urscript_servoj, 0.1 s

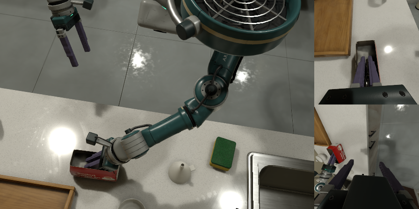R joints 64 34 -55 95 85 -88 102, 372 -66 1085, 2 46 -89, -76 -58 -31, 80. L joints 65 36 -80 48 -77 43 -45, 520 205 960, 43 -40 -81, -68 -73 0, 9. Torso joints 680. Camera 598 542 1854, -35 -37 -86, -80 60 7
servoj([1.1116, 0.6016, -0.9597, 1.6605, 1.4870, -1.5303, 1.7824]) # right
rq_move(0) # right
servoj([1.1272, 0.6228, -1.3921, 0.8420, -1.3354, 0.7578, -0.7800]) # left
rq_move(226) # left
set_torso([0.680])

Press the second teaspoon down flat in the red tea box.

rq_move(189) # left
